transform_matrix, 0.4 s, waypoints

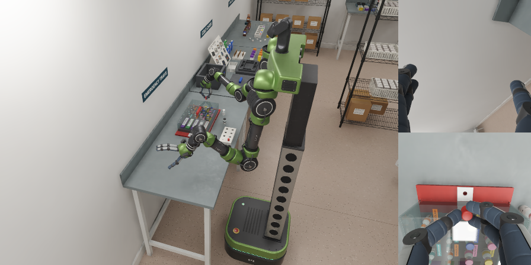R 608 -552 127, -1 1 -100, -99 -13 0, 5, tips 0 -11 145, 12 11 146, -12 11 147. L 529 430 317, 86 40 -33, -31 -11 -94, 126, tips 0 75 145, 12 -74 147, -12 -74 147. Base. Camera -25 1451 1364, 26 -75 -61, -95 -32 -2
right matrix: 0.132 -0.991 -0.006 0.608 -0.991 -0.132 0.010 -0.552 -0.011 0.004 -1.000 0.127; gripper: 0.005; thumb: 0.000 -0.011 0.145; index: 0.012 0.011 0.146; middle: -0.012 0.011 0.147
left matrix: 0.411 -0.309 0.858 0.529 -0.911 -0.110 0.397 0.430 -0.028 -0.945 -0.327 0.317; gripper: 0.126; thumb: 0.000 0.075 0.145; index: 0.012 -0.074 0.147; middle: -0.012 -0.074 0.147
base: 0.000 0.000 0.000

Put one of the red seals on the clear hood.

right matrix: 0.144 -0.990 0.002 0.609 -0.990 -0.144 0.004 -0.552 -0.004 -0.002 -1.000 0.056; gripper: 0.000; thumb: 0.000 -0.004 0.142; index: 0.012 0.004 0.144; middle: -0.012 0.004 0.144
left matrix: 0.411 -0.308 0.858 0.528 -0.911 -0.111 0.397 0.430 -0.027 -0.945 -0.327 0.318
